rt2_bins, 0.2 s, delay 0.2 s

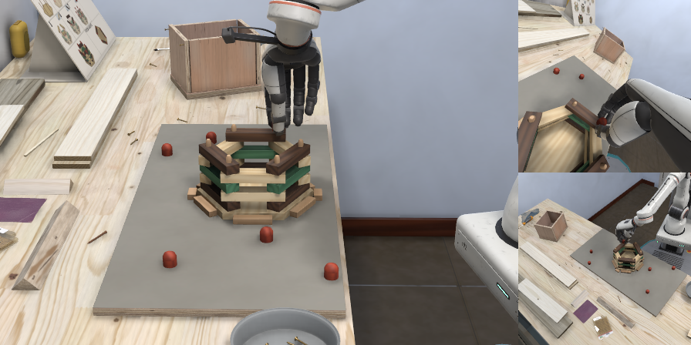R 496 -257 141, 0 0 -100, -16 -99 0, 14, tips 21 48 176, 30 85 178, 6 82 176, -18 80 173, -39 83 155. Base. Camera 829 1246 736, -18 -89 -42, -98 20 -1

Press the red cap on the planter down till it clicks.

0 128 128 128 128 128 128 218 128 126 128 128 129 128 128 130 128 128 129 128 128 130 128 128 128 128
